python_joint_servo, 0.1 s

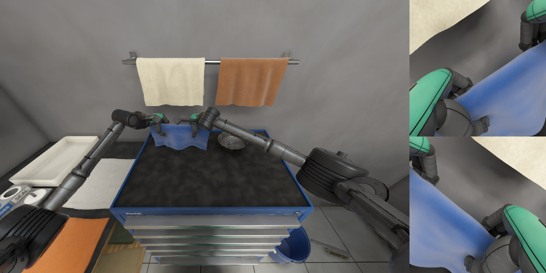R joints 69 16 -72 77 30 -55 58, 635 56 196, 24 20 -95, 95 17 27, 16, tips 16 25 124, 20 59 125, 3 53 126, -12 49 122, -28 90 109. L joints 40 32 -26 89 42 -59 13, 634 187 198, 23 -21 -95, -94 19 -27, 19, tips 15 -30 123, 21 -66 125, 4 -62 125, -12 -60 121, -28 -60 109. Torso joints 362. Base. Head 0 36. Camera 100 0 581, 79 0 -61, 0 -100 0
right.servo_j([1.203, 0.273, -1.252, 1.336, 0.517, -0.955, 1.009])
right.gripper.move(0.016)
right.move_thumb(0.016, 0.025, 0.124)
right.move_index(0.020, 0.059, 0.125)
right.move_middle(0.003, 0.053, 0.126)
right.move_ring(-0.012, 0.049, 0.122)
right.move_little(-0.028, 0.090, 0.109)
left.servo_j([0.704, 0.550, -0.445, 1.548, 0.730, -1.025, 0.230])
left.gripper.move(0.019)
left.move_thumb(0.015, -0.030, 0.123)
left.move_index(0.021, -0.066, 0.125)
left.move_middle(0.004, -0.062, 0.125)
left.move_ring(-0.012, -0.060, 0.121)
left.move_little(-0.028, -0.060, 0.109)
torso.move(0.362)
base.move(0.000, 0.000, 0.000)
head.move(-0.001, 0.629)

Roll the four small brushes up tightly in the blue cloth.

right.servo_j([1.215, 0.245, -1.255, 1.270, 0.514, -0.912, 0.991])
right.gripper.move(0.001)
right.move_thumb(0.016, 0.037, 0.121)
right.move_index(0.020, 0.053, 0.123)
right.move_middle(0.004, 0.048, 0.124)
right.move_little(-0.028, 0.091, 0.109)
left.servo_j([0.725, 0.528, -0.452, 1.498, 0.716, -0.986, 0.213])
left.gripper.move(0.004)
left.move_thumb(0.016, -0.039, 0.121)
left.move_index(0.021, -0.061, 0.124)
left.move_middle(0.004, -0.059, 0.124)
left.move_ring(-0.012, -0.059, 0.122)
head.move(-0.003, 0.629)
